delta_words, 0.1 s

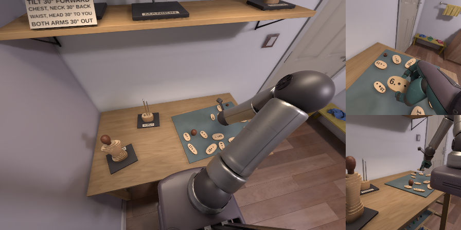R 336 689 523, -14 89 43, 95 0 32, 24, tips 15 20 124, 15 72 125, 6 45 62, -10 42 56, -22 42 51. Base. Camera 805, 0 79 62, 100 0 0

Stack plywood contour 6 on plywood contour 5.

R left 67 up 29 away 12 ccw 11 tipleft 1 close 15t502518496i502483496m500499501r500500501l500500500 B500500500
